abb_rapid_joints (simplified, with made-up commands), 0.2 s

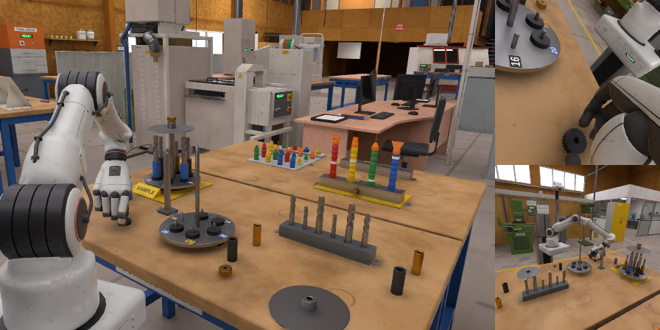R joints -27 55 65 -43 120 136, 572 224 6, 0 -1 -100, -87 -50 0, 28, tips 24 32 154, 23 101 156, 9 62 105, -14 57 94, -30 56 84. Torso joints 496. Base. Camera -402 -498 539, 91 30 -28, 32 -95 3
MoveAbsJ [-26.7,54.9,64.7,-43.2,120.0,136.4], v10, fine, tool0;
g_MoveTo 28.0;
Set_thumb [23.6,32.4,154.5];
Set_index [23.3,101.2,156.5];
Set_middle [9.2,62.3,104.9];
Set_ring [-14.2,56.9,93.9];
Set_little [-29.9,55.7,84.4];
Set_torso [495.6];
Set_base [0.0,0.0,0.0];

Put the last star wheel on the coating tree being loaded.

MoveAbsJ [-26.7,55.3,64.7,-42.9,119.6,136.7], v30, fine, tool0;
g_MoveTo 28.2;
Set_thumb [23.6,32.2,154.5];
Set_index [23.3,101.3,156.4];
Set_middle [9.2,62.3,105.0];
Set_ring [-14.3,56.8,93.9];
Set_little [-29.4,55.8,84.6];
Set_base [-0.1,0.0,0.0];
